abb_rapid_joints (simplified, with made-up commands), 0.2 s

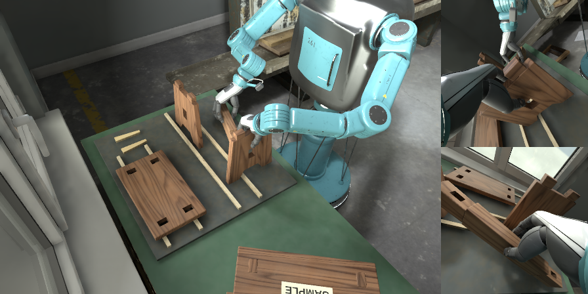R joints 52 15 -61 102 11 -94 87, 526 -34 103, 9 22 -97, 93 -36 0, 22, tips 15 27 124, 20 64 126, 4 64 125. L joints 70 32 -51 71 93 -81 -61, 564 159 168, 4 -5 -100, -1 100 -5, 14, tips 17 -30 124, 23 -58 126, 4 -59 125. Torso joints 284. Base. Camera 1070 787 986, -37 -58 -73, -85 53 0
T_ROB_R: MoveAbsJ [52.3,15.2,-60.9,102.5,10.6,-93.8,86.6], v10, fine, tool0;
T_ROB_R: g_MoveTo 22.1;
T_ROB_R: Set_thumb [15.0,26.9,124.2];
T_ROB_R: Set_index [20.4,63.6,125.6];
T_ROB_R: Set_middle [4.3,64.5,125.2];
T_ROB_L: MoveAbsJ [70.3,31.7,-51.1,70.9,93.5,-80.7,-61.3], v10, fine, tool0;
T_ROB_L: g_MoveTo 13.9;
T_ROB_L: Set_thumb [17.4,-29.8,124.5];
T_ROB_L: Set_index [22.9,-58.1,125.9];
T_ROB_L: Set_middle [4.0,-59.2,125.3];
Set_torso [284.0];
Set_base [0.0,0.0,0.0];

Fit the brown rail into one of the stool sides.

T_ROB_R: MoveAbsJ [52.5,15.1,-60.8,102.3,10.7,-93.9,86.5], v10, fine, tool0;
T_ROB_R: g_MoveTo 7.5;
T_ROB_R: Set_thumb [18.2,54.9,114.2];
T_ROB_R: Set_index [20.3,43.7,118.4];
T_ROB_R: Set_middle [4.6,56.2,122.2];
T_ROB_L: MoveAbsJ [70.0,31.3,-51.4,69.7,93.1,-80.2,-62.3], v30, fine, tool0;
T_ROB_L: g_MoveTo 0.0;
T_ROB_L: Set_thumb [18.2,-58.8,112.5];
T_ROB_L: Set_index [19.8,-37.3,116.9];
T_ROB_L: Set_middle [4.1,-51.4,120.6];
Set_base [0.1,0.0,0.0];
